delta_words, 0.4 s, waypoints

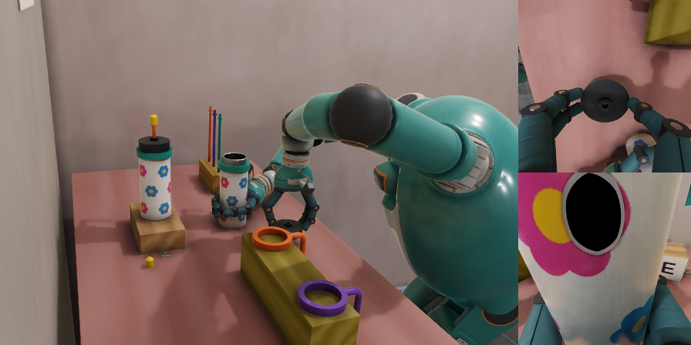R -65 479 1020, -57 10 -82, -82 1 57, 11, tips 0 -19 143, 12 10 144, -12 10 144. L 95 474 958, -1 100 0, -94 -1 -34, 60, tips 0 40 145, 12 -37 147, -12 -36 147. Base. Camera 527, 2 34 94, 100 -5 0

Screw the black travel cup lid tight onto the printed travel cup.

R right 0 tipaway 0 close 11t500512496i500495499m500494499 L left 31 up 107 away 12 ccw 23 tipright 1 close 15t500481497i500515498m500515498 B500500500
